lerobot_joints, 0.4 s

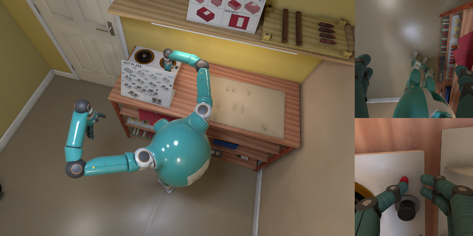R joints 97 66 -98 68 -70 78 77, 547 -376 959, -3 1 -100, -52 85 2, 18, tips 0 -17 146, 12 18 146, -12 17 146. L joints 110 91 -70 109 -62 107 -15, 360 320 1189, 0 0 -100, 47 -88 0, 126, tips 0 75 145, 12 -74 147, -12 -74 147. Torso joints 483. Base. Camera -321 323 2313, 33 -32 -89, -65 -76 3
{"right_j1.pos": 96.9, "right_j2.pos": 66.4, "right_j3.pos": -97.8, "right_j4.pos": 68.4, "right_j5.pos": -70.0, "right_j6.pos": 77.9, "right_j7.pos": 76.6, "right_grip.pos": 14, "right_thumb_x.pos": 0.0, "right_thumb_y.pos": -17.3, "right_thumb_z.pos": 146.1, "right_index_x.pos": 11.5, "right_index_y.pos": 17.9, "right_index_z.pos": 146.4, "right_middle_x.pos": -11.5, "right_middle_y.pos": 17.0, "right_middle_z.pos": 146.2, "left_j1.pos": 110.4, "left_j2.pos": 90.9, "left_j3.pos": -70.2, "left_j4.pos": 108.7, "left_j5.pos": -61.5, "left_j6.pos": 106.8, "left_j7.pos": -14.6, "left_grip.pos": 100, "left_thumb_x.pos": 0.0, "left_thumb_y.pos": 75.1, "left_thumb_z.pos": 145.4, "left_index_x.pos": 11.5, "left_index_y.pos": -74.0, "left_index_z.pos": 146.6, "left_middle_x.pos": -11.5, "left_middle_y.pos": -74.0, "left_middle_z.pos": 146.6, "t1.pos": 483.2, "forward.pos": 0.0, "left.pos": 0.0, "turn_left.pos": 0.0}

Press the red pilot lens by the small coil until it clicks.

{"right_j1.pos": 98.2, "right_j2.pos": 67.8, "right_j3.pos": -97.4, "right_j4.pos": 69.3, "right_j5.pos": -69.6, "right_j6.pos": 79.7, "right_j7.pos": 76.3, "right_grip.pos": 22, "right_thumb_x.pos": 0.0, "right_thumb_y.pos": -26.7, "right_thumb_z.pos": 148.6, "right_index_x.pos": 11.5, "right_index_y.pos": 18.4, "right_index_z.pos": 146.2, "right_middle_x.pos": -11.5, "right_middle_y.pos": 17.3, "right_middle_z.pos": 146.0, "left_j1.pos": 110.3, "left_j2.pos": 91.0, "left_j3.pos": -70.2, "left_j4.pos": 108.8, "left_j5.pos": -61.5, "left_j6.pos": 106.8, "left_j7.pos": -14.6, "left_grip.pos": 100, "left_thumb_x.pos": 0.0, "left_thumb_y.pos": 75.1, "left_thumb_z.pos": 145.4, "left_index_x.pos": 11.5, "left_index_y.pos": -74.0, "left_index_z.pos": 146.6, "left_middle_x.pos": -11.5, "left_middle_y.pos": -74.0, "left_middle_z.pos": 146.6, "t1.pos": 483.4, "forward.pos": -0.1, "left.pos": -0.2, "turn_left.pos": 0.0}
